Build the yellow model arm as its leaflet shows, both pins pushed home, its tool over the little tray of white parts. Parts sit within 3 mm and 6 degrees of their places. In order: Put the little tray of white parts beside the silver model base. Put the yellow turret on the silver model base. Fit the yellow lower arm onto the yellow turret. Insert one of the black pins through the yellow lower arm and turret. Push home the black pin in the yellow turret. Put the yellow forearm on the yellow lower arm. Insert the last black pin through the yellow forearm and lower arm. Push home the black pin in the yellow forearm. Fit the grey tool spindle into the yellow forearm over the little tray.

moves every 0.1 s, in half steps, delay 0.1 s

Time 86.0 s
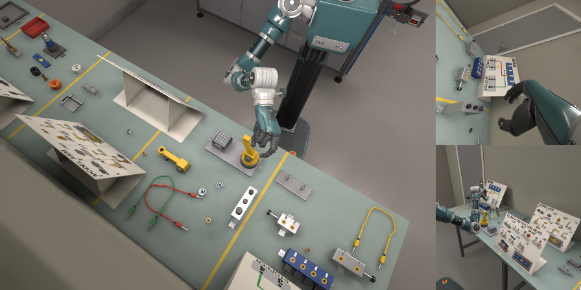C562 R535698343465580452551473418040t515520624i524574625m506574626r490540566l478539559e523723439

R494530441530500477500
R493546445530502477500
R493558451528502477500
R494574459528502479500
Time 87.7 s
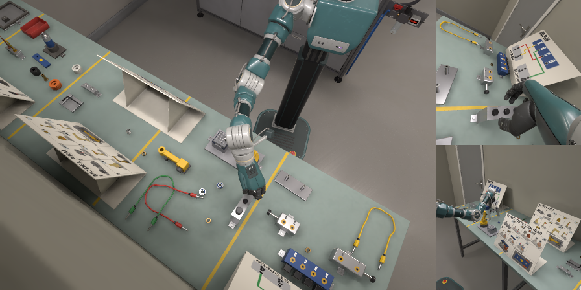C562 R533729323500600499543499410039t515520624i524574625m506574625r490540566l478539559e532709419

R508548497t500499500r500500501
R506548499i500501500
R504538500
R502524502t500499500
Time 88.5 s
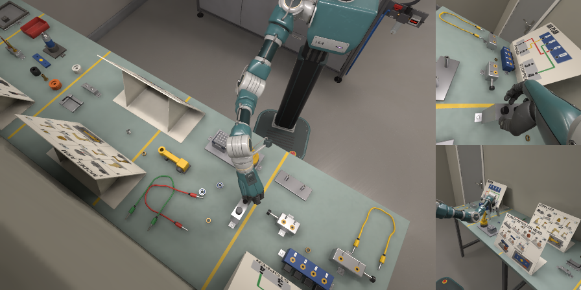C562 R533742322500600500543500410036t515521624i524573625m506572625r490540566l478539560e534712420

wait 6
R502502504t500505500i500495500m500495500
R502504504
R502504502i500495500m500495500
Rt500504500i500495500m500495500
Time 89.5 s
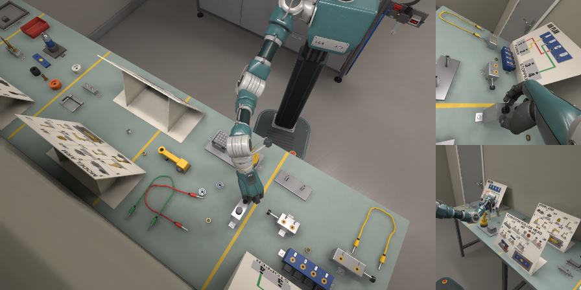C562 R533743322500600500543500410027t515526624i524568625m506568625r490540566l478539560e534713421

R502500502i500495500m500495500
Rt500499500i500494500m500495500
Rt500498500i500494500m500495500
Ri500499500m500495500
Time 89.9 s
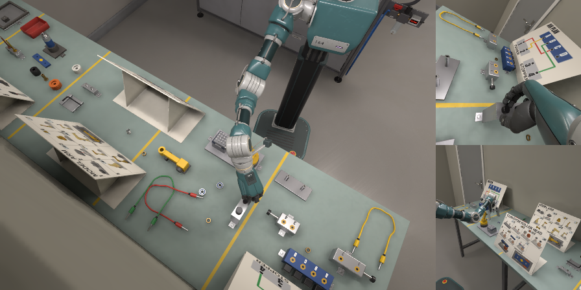C562 R533743322500600500543500410021t515526624i524563626m506562626r490540566l478539560e534713421

Rm500495500
Rm500495500
Rt501509498i499494498m500496498r500500499l501500499
Rt502519495i499489497m499493496r500500497l501500497
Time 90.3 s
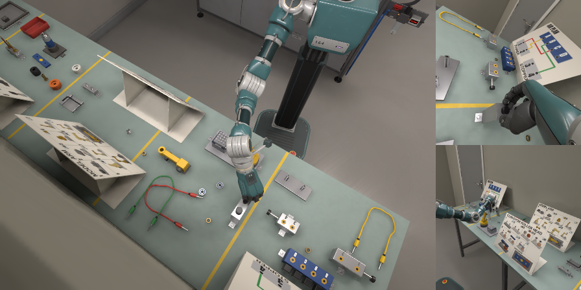C562 R533743322500600500544500410020t515525624i524562626m506558626r490540566l478539560e534713421

Rt502524493i498487496m499490494
Rt501516495i499492497m499491495r500500497l501500497
Rt500512497i499494498m500491496r500500497l501500497
Rr500500497
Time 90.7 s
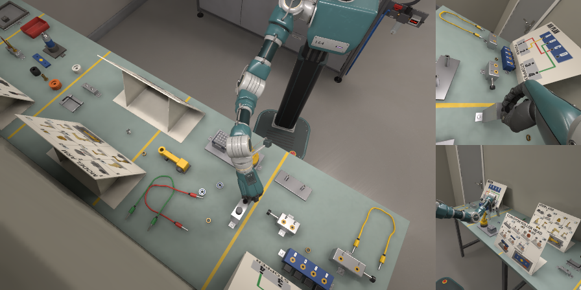C562 R533743322500600500543500410009t516532623i523556624m506557625r490540563l479539556e534713421

Rt500513496i498493498r500500497l500500498
Rt501516495i498492497m499490495r500500497l500500498
Rt501518494i498491497m499489495l500500498
R504496502t501519493i498490496m499488494r500501498l500501498
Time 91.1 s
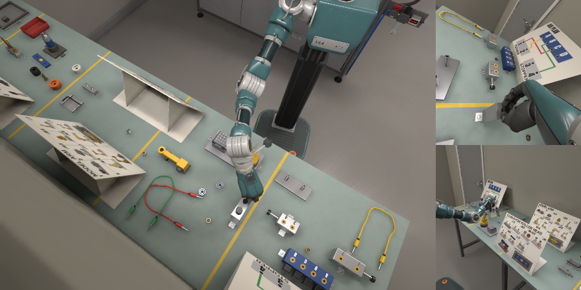C562 R533743322500600500543500410009t516532623i523556625m506557625r490540559l479539553e534713421

R502490502t500512496i499493497m500491496r500501498
R502476502t500511496
R502462502r499501499l500501499
R504450502498498502500t500512496i499494498m500492496
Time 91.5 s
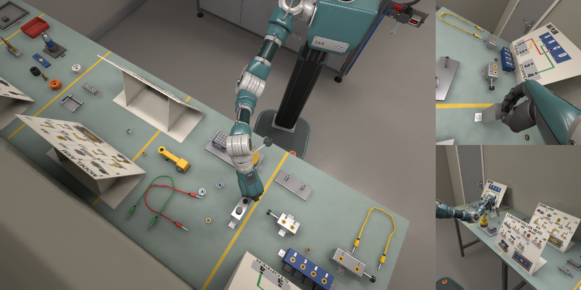C562 R533740322500600500543500410010t515532623i524556624m506557625r490541557l479540552e534713421

R506442505494498503500
R505438507489498507500r500502499l500501500
R507442511483500510500
R509446515477498514500
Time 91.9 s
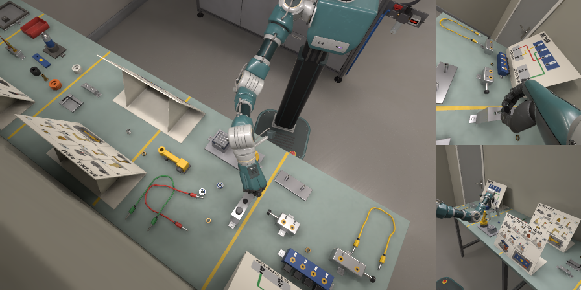C562 R533729323497600495544497410010t515531623i524555624m507557625r490543556l478542551e532711420

R510452519470498517500e495536532
R510456525468498521500
R513458527466498521500t501516495i498494498m499491496
R515458532466498521500t501513496i498495498m499492496
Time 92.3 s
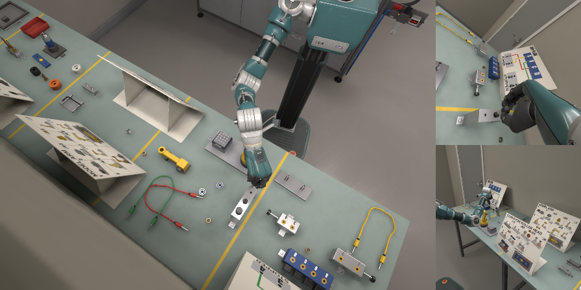C562 R534719326485595474547484413010t515531623i524555624m507557625r490543556l478542551e531717427

R514460538466498521500t501515495i498494497m499491496
R516462542466500523500t502518494i498492497m499490495
R518466546466500523500t501515495i499493498m499491496
R519474550468500523500t502517494i499492497m499490495
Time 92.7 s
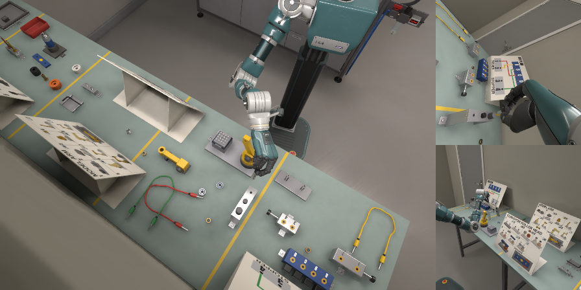C562 R536711333471583452551470419009t515532623i523556624m506557625r490543556l478542551e529725437

R519482556468500523500t502520493i498491496m500489495
R522490560468500523500e508548577
R524496567468500523500t502521493i498489496m500488495e514548586
R525500573467500525500e517546594
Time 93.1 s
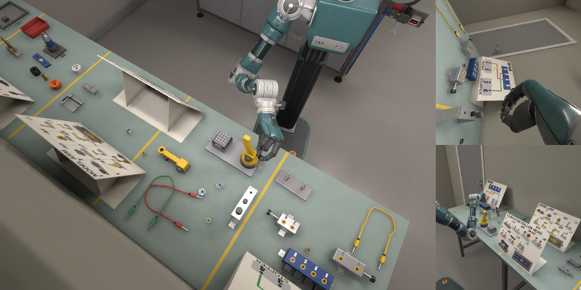C562 R539707343459564435556461427009t515532623i523555624m506557625r490543556l478542551e529734450

R526502579469500527500e518540604
R528508583471502529500
R530514587471502529500
R529528589475500530500
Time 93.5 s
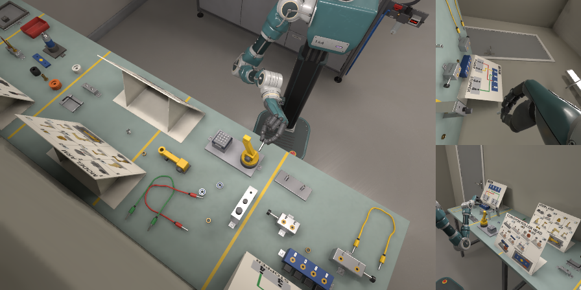C562 R544706359449540424563457436009t515532623i524555625m507557626r490543556l478542551e533743471

R530542587479500528500
R526560579481500526500
R523580569486500525500
R519596554490500523500
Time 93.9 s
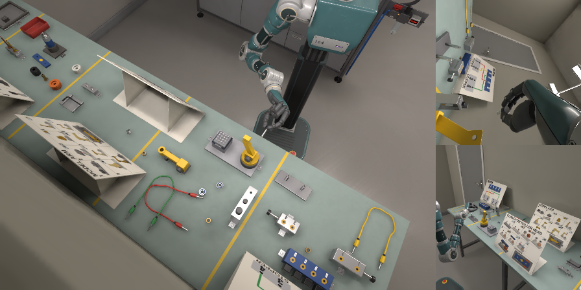C562 R549715376444517419571461442009t515532623i524555625m507557626r490543556l478542551e542746499

R514606542492500519500
R509612529494498518500t501514496i498493498m499491496
R506612519496498516500
R501600508499498514500i498493497
